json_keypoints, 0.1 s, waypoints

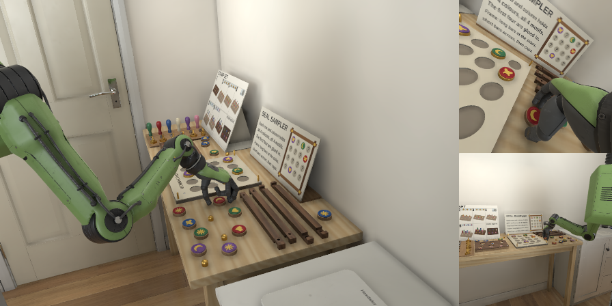R 493 -355 14, 0 0 -100, 73 -68 0, 50, tips 14 14 124, 23 80 125, 6 79 125, -10 40 66. Base. Camera -230 -954 561, 74 56 -39, 58 -81 -7
{"arm": {"points": [492.6, -354.6, 134.1, 467.1, -330.7, 14.1, 518.6, -378.3, 14.2], "thumb": [14.0, 14.5, 124.0], "index": [23.3, 79.7, 125.1], "middle": [5.8, 79.4, 124.8], "ring": [-10.2, 39.9, 66.1]}, "base": [0.0, 0.0, 0.000]}

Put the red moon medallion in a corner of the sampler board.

{"arm": {"points": [492.3, -355.7, 130.1, 472.9, -337.7, 10.2, 511.4, -373.4, 10.0], "thumb": [15.0, 18.5, 124.0], "index": [23.3, 75.2, 125.1], "middle": [6.3, 75.9, 124.8], "ring": [-10.2, 39.9, 65.4]}, "base": [0.0, 0.0, 0.001]}
